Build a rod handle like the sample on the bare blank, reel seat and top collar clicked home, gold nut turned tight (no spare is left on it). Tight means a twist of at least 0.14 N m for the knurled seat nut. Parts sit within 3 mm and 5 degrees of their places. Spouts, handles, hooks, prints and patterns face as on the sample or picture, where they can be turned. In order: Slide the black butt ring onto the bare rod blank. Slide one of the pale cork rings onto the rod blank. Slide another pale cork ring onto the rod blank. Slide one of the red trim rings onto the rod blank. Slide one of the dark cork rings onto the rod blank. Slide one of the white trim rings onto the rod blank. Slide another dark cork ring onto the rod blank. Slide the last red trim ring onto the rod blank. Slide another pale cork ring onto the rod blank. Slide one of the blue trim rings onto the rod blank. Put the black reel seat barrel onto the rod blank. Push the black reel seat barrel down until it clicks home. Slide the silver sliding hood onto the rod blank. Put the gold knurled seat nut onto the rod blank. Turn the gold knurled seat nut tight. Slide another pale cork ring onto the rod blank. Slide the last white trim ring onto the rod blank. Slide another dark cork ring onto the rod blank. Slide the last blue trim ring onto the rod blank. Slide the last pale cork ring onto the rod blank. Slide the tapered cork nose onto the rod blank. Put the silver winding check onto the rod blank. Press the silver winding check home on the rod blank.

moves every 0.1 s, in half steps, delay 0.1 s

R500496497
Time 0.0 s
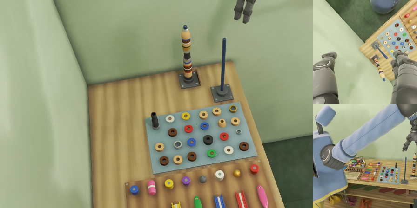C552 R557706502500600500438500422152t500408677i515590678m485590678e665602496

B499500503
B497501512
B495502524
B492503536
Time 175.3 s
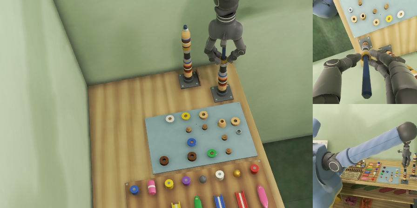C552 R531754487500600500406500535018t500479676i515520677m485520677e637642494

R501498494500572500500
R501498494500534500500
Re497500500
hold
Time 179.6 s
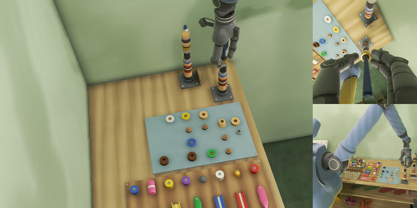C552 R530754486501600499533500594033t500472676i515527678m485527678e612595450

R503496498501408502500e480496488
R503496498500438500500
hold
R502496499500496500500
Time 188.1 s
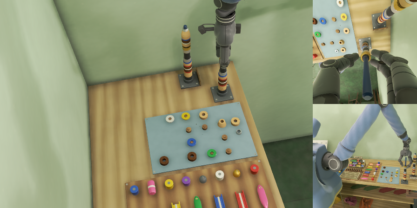C552 R530754486500600500509500600032t500472676i515527678m485527678e610594447

Ri500488500m500488500
Rt500504501i500497500m500499500
R503496498t500510495i500493496m500491495
Rt500525487i500481491m500479490
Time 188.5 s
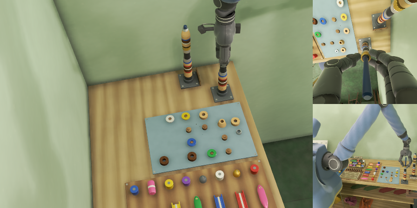C552 R530754486500600500509500600020t500478677i515520679m485521679e610594447

Rt500537478i500470485m500469485
Rt500535479i500472486
R503494498500506500500t500536479i500470486m500468485
R502494499500540500500
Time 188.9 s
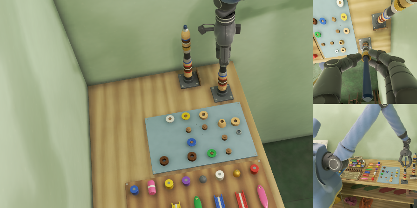C552 R530755486500600500509500600016t500481675i515519677m485520677e610594447

R502494499500578500500
R502494499500596500500
R502494499500600500500
R503494498500598500500
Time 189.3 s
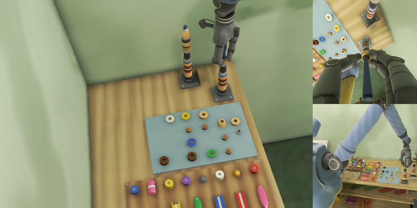C552 R530755486500600500554500584016t500481675i515518677m485520678e615597453

R503494498500598500500
R503496498500600500500e519532541
R503496498500598500500
R503496498500598500500
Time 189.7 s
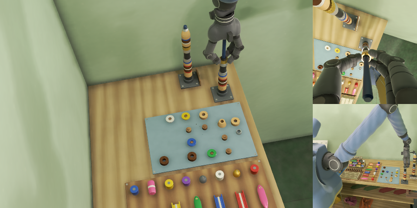C552 R530755487500600500597500525016t500481675i515518677m485520677e621603462

R505496496500598500500
R505496496500598500500
R503496495500598500500e513536536
R503496495500598500500
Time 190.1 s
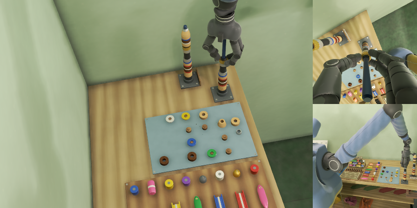C552 R530755487500600500584500446016t500480675i515518677m485520677e627611472

R503496495500598500500
R503496495500598500500
R502496493500598500500e509538531
R502496493500600500500
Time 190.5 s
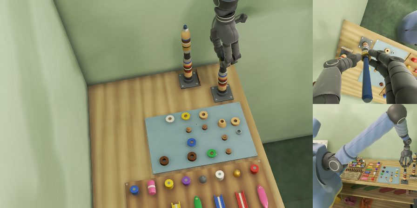C552 R530755488500600500535500406016t500480675i515518677m485520677e630617477

R502496493500598500500
R502496493500598500500
R501496494502592499500
R501496494500558500500
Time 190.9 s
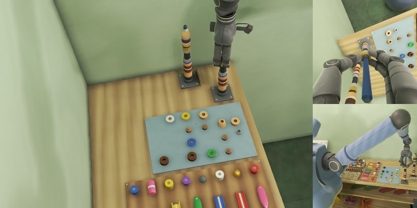C552 R531755487500600500455500411016t500480675i515518677m485519677e634627485

Re494508505
R499496496500502500500
hold
R499496496500500500500
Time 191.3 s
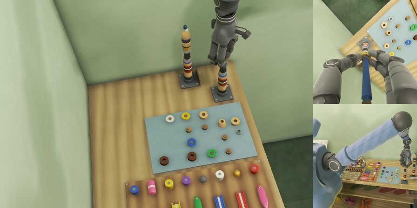C552 R531755487500600500440500420016t500480675i515518677m485519677e634627485

R499500496500508500500
R501506494500518500500
R501510494500522500500
R499514496500522500500
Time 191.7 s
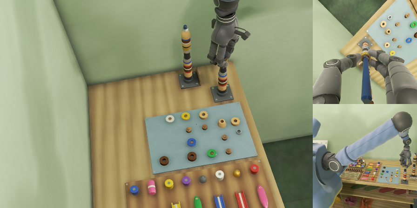C552 R531755487500600500434500425016t500480675i515517677m485519677e634628485

R499518496500522500500
R501522494500524500500
R502522496500524500500
R502520496499524498500
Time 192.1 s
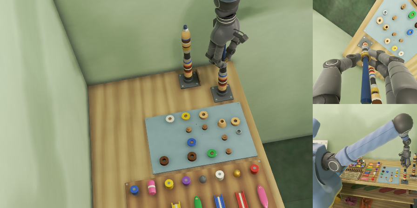C552 R531756487500600501420500439016t500479675i515516676m485519677e634631488

R502520496499524498500
R502520496500524500500
R502520496500522500500
R502520496499522498500
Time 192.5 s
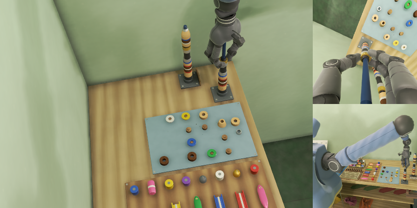C552 R531756487500600500412500453015t500479675i515516676m485518676e635633489

R500520497499518498500
R500520497500512500500
R502520496502508499500
R502520496500508497500
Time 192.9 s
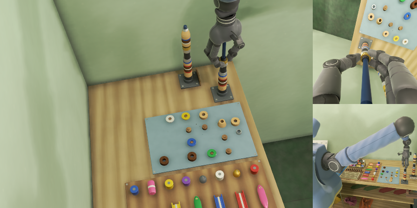C552 R531756487499600500406499465015t500479675i515516676m485518676e635634490

R500520497499508498500
R502520496500508500500
R502520496500508500500
R502498499500498500500
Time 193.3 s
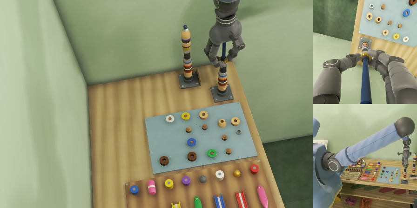C552 R531756487500600500405500470015t500479675i515516675m485518676e635635490

hold
hold
hold
hold
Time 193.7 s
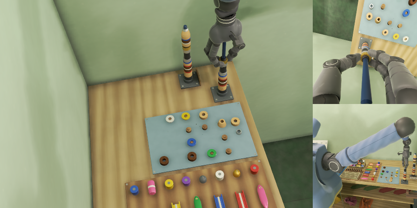C552 R531756487500600500405500470016t500479675i515516676m485518677e636635490

R500494497500496500500t500526488i500481492m500480492
R502490496500492500500t500506498i500495499m500495499
R503490498500484500500t500499500i500501500m500501500
R503490498500470500500t500498500i500502500m500502500
R503492498500442500500t500497499i500503499m500503499
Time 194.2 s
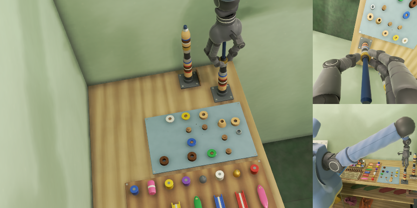C552 R531755487500600500407500464019t500477676i515518677m485520678e636634489

R502494499500418500500t500495500i500506500m500505500
R502498499500410500500t500493500i500509501m500508500e484470480
R500500500500408500500t500494501
R500496500500406500500t500497501i500505501
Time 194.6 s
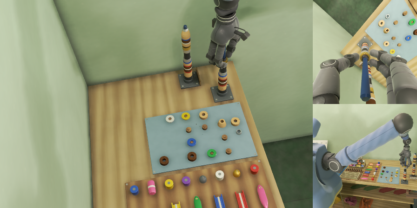C552 R531755487500600500438500421030t500472676i515524677m485525677e634628486

R502496499500406500500i500503501
R502496499501408502500
R500496497501408502500e483472478
R500496497500408500500
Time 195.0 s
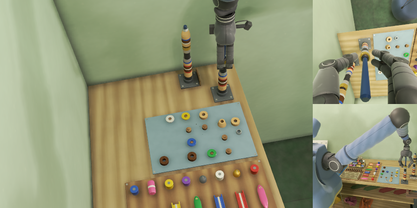C552 R531755487500600500503500400038t500469676i515529678m485530678e632621481

R500498497500408500500
R500498497498408501500
R503496498498414501500e480474475
R503496498500446500500
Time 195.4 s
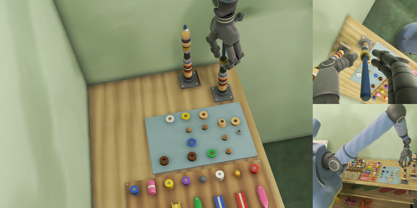C552 R530755487500600500572500431038t500469676i515529678m485530678e627612473

hold
hold
hold
hold
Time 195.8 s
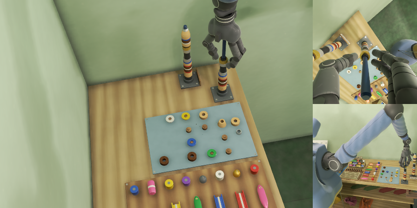C552 R530755487501600500582499443038t500469676i515529678m485530678e626611472

R500476497
R497460490
R479470463
R460494440500496500500
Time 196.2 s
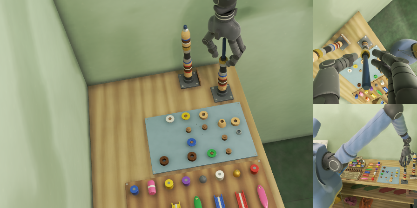C552 R529750485500600500582500443038t500469676i515529678m485530678e626609470

R461512447500484500500
R474520464500472500500
R483526472498464501500
R486528476498462501500e471526515
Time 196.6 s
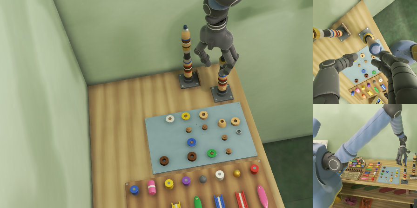C552 R522753476501600500588499452038t500469676i515529678m485530678e619609468

R487534477500464500500e475540527
R488538479500464500500e472536522
R487538480500464500500
R486534478500462500500
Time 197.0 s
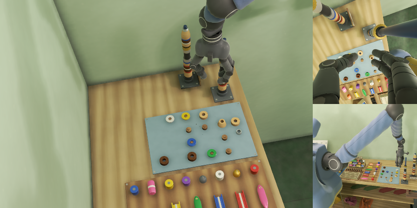C552 R519761472501600500598499479038t500469676i515529678m485530678e613614471

R487534480501464502500
R490534480500464503500
R491536482498464501500
R489536483500464500500
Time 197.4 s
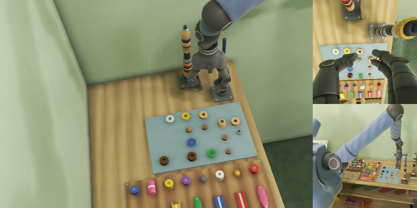C552 R516769467501600500600499506038t500469676i515529678m485530678e605616470

R487538480500464500500
R487538480500464500500
R488538481500462500500
R489538483501464502500e466532509
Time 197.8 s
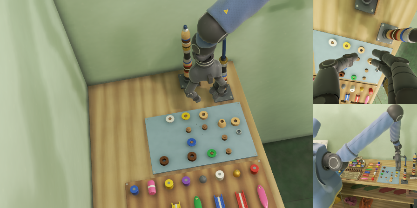C552 R512778464502600500594498533038t500469676i515529678m485530678e596618468

R490540485500468503500e477548526
R494540489498476501500e479544524
R498534491500486500500e477534513
R499528493e481526508
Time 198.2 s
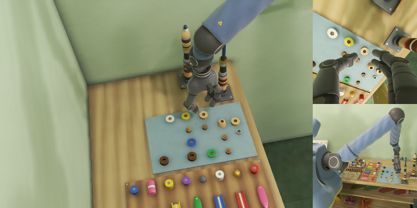C552 R510787461501600501584499555038t500469676i515529678m485530678e590625470

R501514494e487518506
Re494510505
R502496499
hold
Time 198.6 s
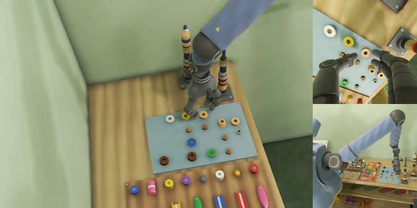C552 R510792460501600501582498557038t500469676i515529678m485530678e588627470

hold
hold
hold
R502508499
R503520500
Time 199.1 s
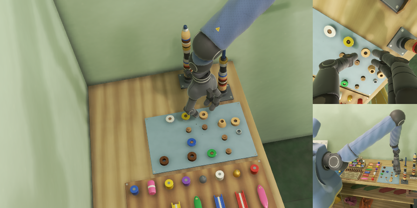C552 R509792460501600501582498557038t500469676i515529678m485530678e588628471

R503528500
R502528499
R502522499
R502516499
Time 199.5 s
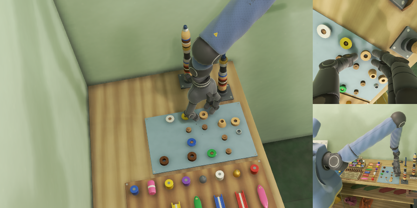C552 R509798460501600501582498557038t500469676i515529678m485530678e585631471

R502506499
hold
R504502499500500500500t500507501i500491500m500493501
Rt500510501i500490500m500489501
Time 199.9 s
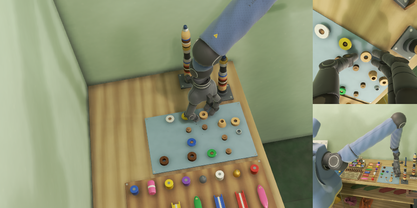C552 R509799460501600501583499556037t500470676i515529678m485530678e585633472

Rt500502500i500498500m500499500
Rt500510497i500493498m500494498
Rt500515494i500490496m500490496
Rt500517494i500487496m500488496
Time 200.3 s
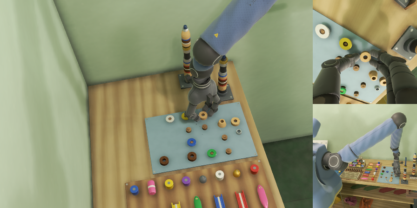C552 R509800460500600500583500556024t500476676i515521678m485523677e585633473

Rt500514496i500490497m500489497
hold
hold
hold
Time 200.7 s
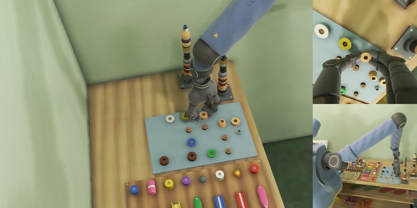C552 R509800460500600500583499556021t500478676i515520677m485522678e585633473

R503500500
R503496500
R502494499
R503490498
R503484498
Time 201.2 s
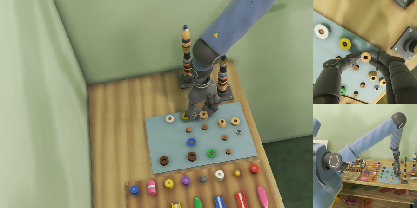C552 R509799460501600500583499556021t500478676i515520677m485522678e585633472

R502480499
R502476499
R502472499
R504462499500506500500
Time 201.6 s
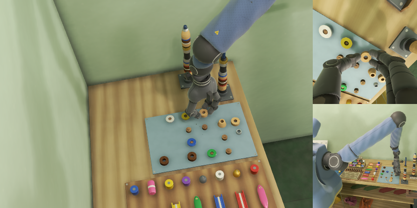C552 R510795461501600501583499557021t500478676i515520677m485522678e587631472

R504450502500512500500
R505434503500518500500
R508420507500526500500
R511404507500534500500e546462494
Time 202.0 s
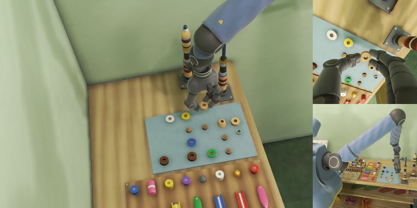C552 R510784462501600501588499547021t500478676i515520677m485522678e593626471

R513394510500538500500
R511388511500538500500
R509388511500538500500
R509390511502538499500
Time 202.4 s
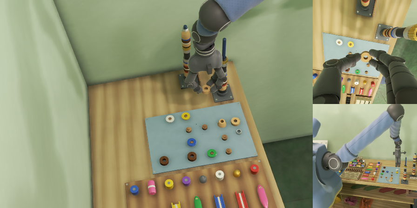C552 R512762464500600500598500521021t500478676i515520677m485522678e606616470

R511392511500538497500
R513392513499538498500e546486500
R516396518500538500500e547502514
R523412525502538499500e541500511
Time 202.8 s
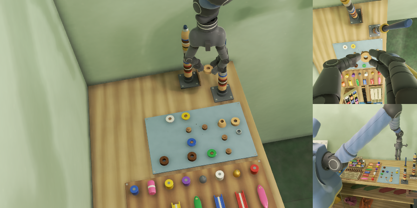C552 R515739467500600500600500493021t500478676i515520677m485522678e618610468

R526426533502538499500e534492501
R534444540502540499500e535496503
R540460548499538498500e537502509
R545478554500536500500
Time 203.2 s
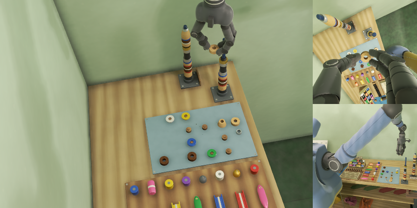C552 R522724477499600500592501461021t500478676i515520677m485522678e631609470

R546490555502534499500
R538498542502524499500
R524500527502516499500
R513500513
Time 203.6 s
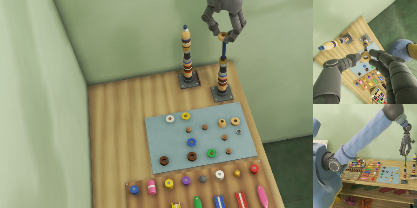C552 R529723486499600500583500445021t500478676i515520677m485522678e638611473

hold
hold
hold
R503508498
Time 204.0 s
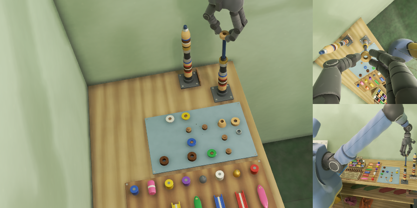C552 R530723487500600500582500443021t500478676i515520677m485522678e639611473

R503518500
R503522500
R503520498
R502526496
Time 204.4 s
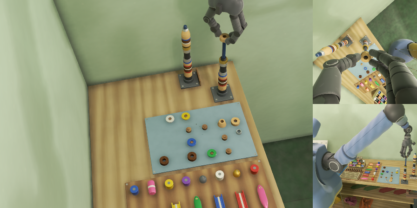C552 R530728488500600500582500443021t500478676i515520677m485522678e638613475

R502538496
R503544498
R503546498
R503544498
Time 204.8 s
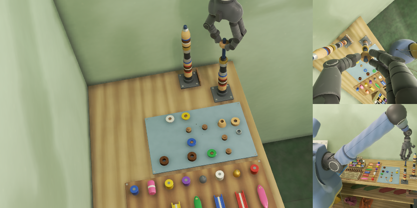C552 R530736488500600500582500443021t500478676i515520677m485522678e637617478

R503544498
R503544498
R503544498
R503540498
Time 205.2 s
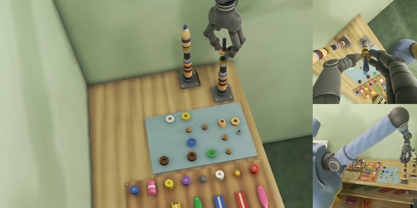C552 R530744488500600500582500443021t500478676i515520677m485522678e635621481

R503532498t500510497i500493498m500491497
R503518498t500503499i500498499m500497499
Rt500499500i500501500m500501500
Rt500498500i500502500m500502500
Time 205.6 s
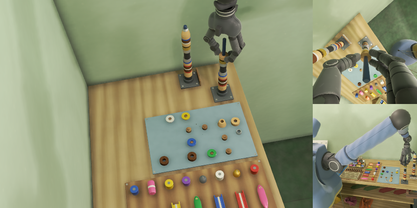C552 R530749488500600500582500443022t500477676i515520677m485523677e634624483

Rt500497500i500504500m500504500
Rt500496500i500505500m500504500
R502496496t500494500i500507500m500506500
Rm500503500
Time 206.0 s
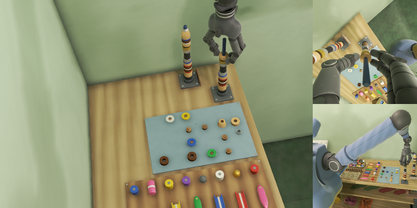C552 R530750488500600500582500443032t500472676i515526677m485527678e634625483

hold
hold
Ri500501501
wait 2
R500476497
R495460491
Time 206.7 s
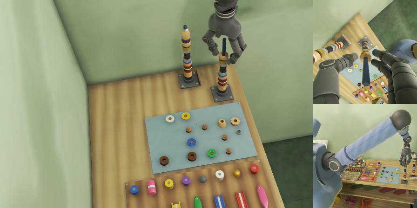C552 R530750488500600500582500443038t500469676i515530678m485529678e634625483

R476466463
R455488436
R437512430500504500500
R430530433500508500500
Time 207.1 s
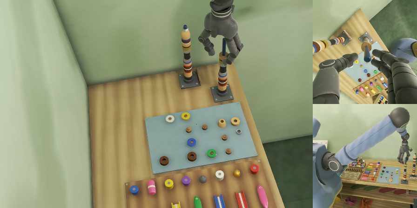C552 R525745480500600501582501443038t500469676i515530678m485529678e630621481

R428546444498514501500
R427556456498520501500
R430562466498522501500
R431566473498520501500
